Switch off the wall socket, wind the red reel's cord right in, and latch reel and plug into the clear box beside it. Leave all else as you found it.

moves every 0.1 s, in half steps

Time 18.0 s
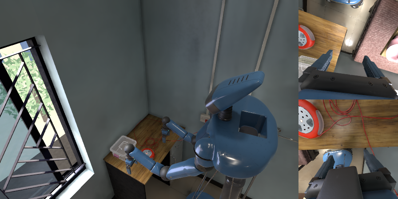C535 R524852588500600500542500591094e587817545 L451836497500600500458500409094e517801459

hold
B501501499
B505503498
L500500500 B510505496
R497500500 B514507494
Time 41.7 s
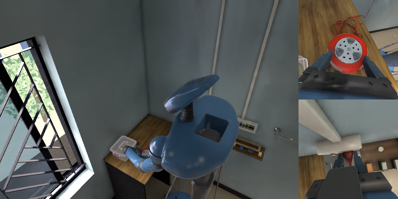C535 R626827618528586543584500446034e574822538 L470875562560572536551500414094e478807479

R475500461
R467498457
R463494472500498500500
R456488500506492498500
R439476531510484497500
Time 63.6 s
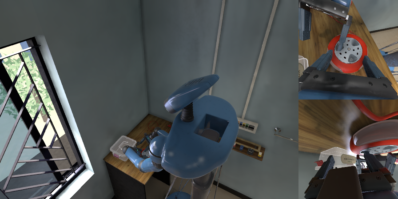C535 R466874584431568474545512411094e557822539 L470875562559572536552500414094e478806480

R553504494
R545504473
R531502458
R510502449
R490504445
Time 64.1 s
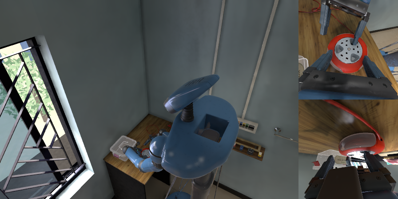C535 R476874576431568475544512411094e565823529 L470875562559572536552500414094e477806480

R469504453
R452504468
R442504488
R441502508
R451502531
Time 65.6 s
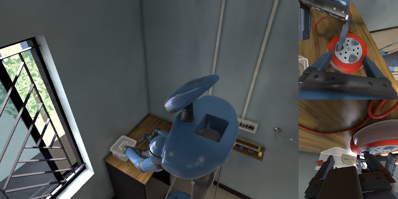C535 R464874583431568474545512411094e556821540 L470875562559572536552500414094e478806480

R529502509
R542504500
R547504486
R540504466
R525504453
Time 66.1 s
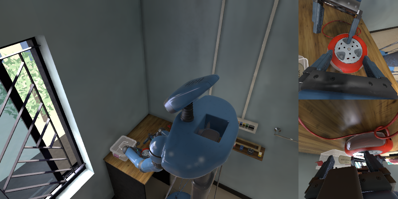C535 R474874581431568475544512411093e562823533 L470875562559572536551500414094e478806480

R503504446
R483504446
R463506452
R450508464
R440508489
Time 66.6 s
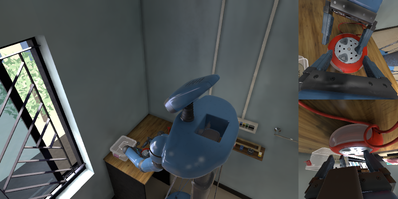C535 R470874569431568475545512411093e566823528 L470875562559572536551500414094e477806480

R437508508
R444506532
R458502552
R479502564
R502504565
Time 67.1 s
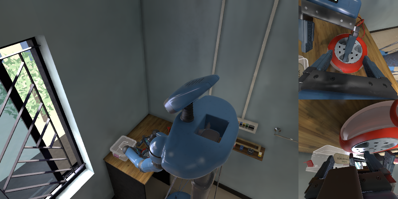C535 R460874577432568473545511412094e556822537 L469875562559572536551500414094e477806480

R526504553
R542504539
R552504514
R554504496
R546506475
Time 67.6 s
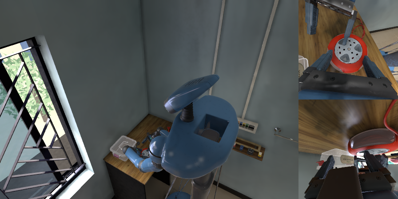C535 R472874583431568474544512411094e560822536 L469875562559572536551500414094e477806480

R530504459
R510504449
R490504445
R471504452
R454504464
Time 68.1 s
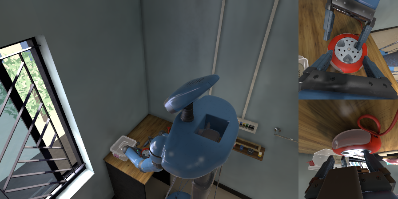C535 R473874571431568475544512411094e566823527 L469875562559572536551500414094e477806480

R444504484
R440504506
R445504530
R457502546
R474502560
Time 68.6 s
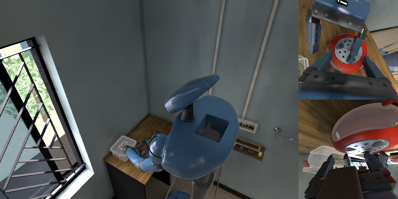C535 R461875572432568473546510412094e558822535 L469875562559572536552501414094e477806480

R494502571
R519504560
R537504545
R551504523
R555504505
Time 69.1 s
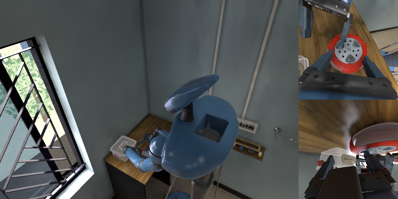C535 R467874584431568474545511411094e557822539 L469875562559572536552500414094e478806480

R543504489
R529504479
R515504487
R504504495
hold
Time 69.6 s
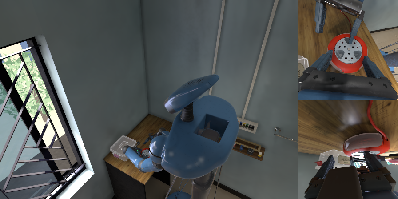C535 R475875581431568475544512411094e562823533 L469875562559572536552500414094e477806480

hold
R503502490
R505502477
R503504463
R494504457
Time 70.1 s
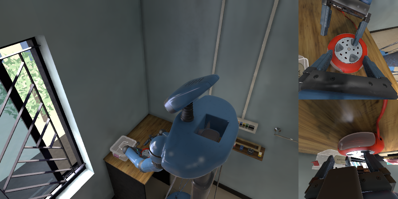C535 R475874575431568475544512411093e565823530 L469875562559572536552500414094e478806480

R480504458
R467504464
R456504477
R451504491
R450502509
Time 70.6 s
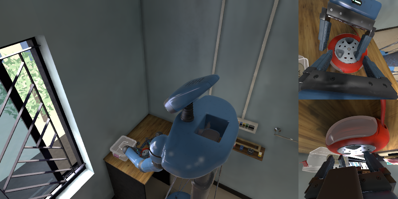C535 R466875568431568474545512411094e564823529 L469875562559572536552500414094e477806480

R453502524
R464500538
R475502545
R489502543
R498502536
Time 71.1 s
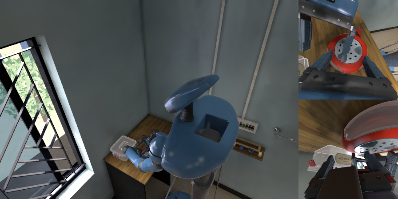C535 R459874577431568474545512411094e556822537 L469875562559572536552500414094e477806480

R502502523
hold
hold
hold
R497504500 L502510496
R495500496 L499494498
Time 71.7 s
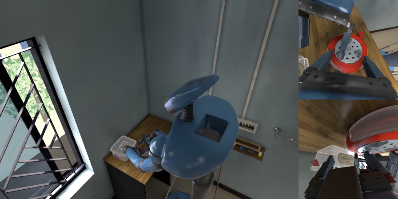C535 R460874579431568474545512411094e555822538 L469875562559572536552500414094e478807480

R498482497 L493476490
R500460497503498500460 L484456482500498500460
R508460497511492502460 L475444476500494500460
R513474498520486503460 L465440478498488501460
R516490498525480504500 L455448495498480501500
